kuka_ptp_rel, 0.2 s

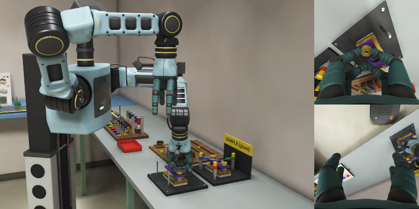R joints -10 132 32 109 -45 91 125, 389 -272 381, 0 0 -100, 0 100 0, 112, tips 19 -66 131, 19 66 131, -19 66 131, -19 -66 131. L joints 92 12 -110 96 -92 82 -98, 409 31 74, 1 21 -98, -100 3 0, 18, tips 19 16 130, 19 -18 131, -19 -4 127, -19 4 127. Torso joints 663. Base. Camera 509 -1156 566, -16 97 -20, 99 16 1

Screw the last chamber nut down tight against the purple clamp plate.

L: PTP_REL {A1 0.05, A2 0.09, A3 -0.04, A4 0.30, A5 -0.49, A6 -0.28, A7 -2.39}
L: GRIP(2.6)
